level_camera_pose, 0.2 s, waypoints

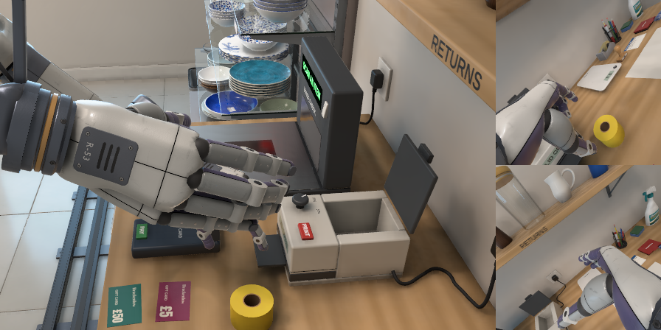R -17 244 401, 56 43 71, 76 6 -65, 96, tips 15 -12 123, 21 106 124, 4 106 125, -13 107 122, -28 104 102. L -17 536 609, 30 94 -18, -84 35 42, 56, tips 15 2 125, 15 -95 126, 6 -44 74, -10 -40 66, -21 -39 59. Camera 1577, 0 55 84, 100 -1 0
R496561350556543571576506435096t500500500i500500500m500500500r500500500l500500500 L496634402530594482416535542056t500500500i500500500m500500500r500500500l500500500

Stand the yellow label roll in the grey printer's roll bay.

R496561350556543571576507435096 L498644399518598490414521546056l501500500
